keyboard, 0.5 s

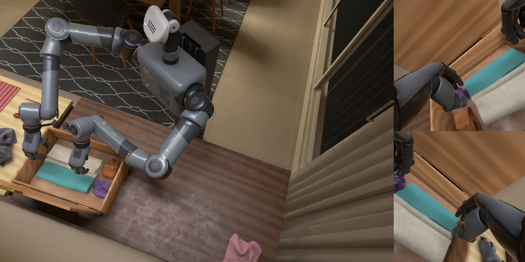R -620 1099 427, -1 100 8, -29 7 -95, 28, tips 16 24 124, 26 69 125, 6 69 125, -15 70 121. L -437 1102 374, 2 100 7, 30 -7 95, 29, tips 16 -24 124, 26 -69 125, 6 -70 125, -15 -70 121. Base. Camera 2074, 7 89 45, 100 -8 0

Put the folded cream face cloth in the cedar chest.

R> a8 f44 w13 i2 j1 L> a7 f42 w8 i2
